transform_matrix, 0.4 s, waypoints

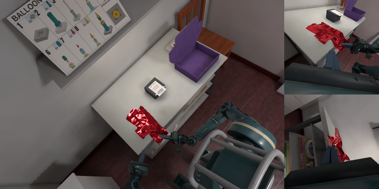R 430 0 5, 85 52 -13, 16 -2 99, 2. L 418 168 114, 45 -72 -53, -85 -52 0, 0. Base. Camera 162 118 1247, 43 -19 -88, -71 -67 -20
right matrix: -0.509 0.162 0.845 0.430 0.855 -0.016 0.519 0.000 0.098 0.987 -0.130 0.005; gripper: 0.002
left matrix: 0.274 -0.852 0.445 0.418 -0.451 -0.523 -0.724 0.168 0.850 -0.002 -0.527 0.114; gripper: 0.000
base: 0.000 0.000 0.000

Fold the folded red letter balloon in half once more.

right matrix: -0.512 0.259 0.819 0.425 0.845 -0.024 0.535 0.000 0.158 0.966 -0.207 0.015; gripper: 0.000
